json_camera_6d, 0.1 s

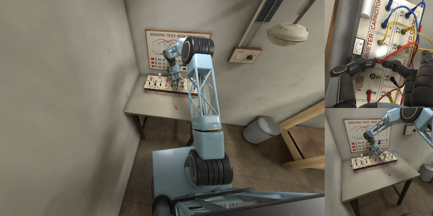R 157 -278 1091, 37 64 67, 2 71 -70, 15, tips 0 -21 158, 30 115 165, 0 17 159, -30 116 164. Base. Camera 787, 0 -59 -81
{"arm": {"position": [0.157, -0.278, 1.091], "rotation": [0.930, -0.274, -0.247, 0.024, 0.714, -0.700], "gripper": 0.015, "thumb": [0.000, -0.021, 0.158], "index": [0.030, 0.115, 0.165], "middle": [0.000, 0.017, 0.159], "ring": [-0.030, 0.116, 0.164]}, "base": [0.000, 0.000, 0.000]}

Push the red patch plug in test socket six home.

{"arm": {"position": [0.154, -0.287, 1.083], "rotation": [0.931, -0.251, -0.264, 0.025, 0.767, -0.642], "gripper": 0.021, "thumb": [0.000, -0.024, 0.158], "index": [0.030, 0.124, 0.157], "middle": [0.000, 0.021, 0.160], "ring": [-0.030, 0.124, 0.157]}, "base": [0.000, 0.000, 0.000]}
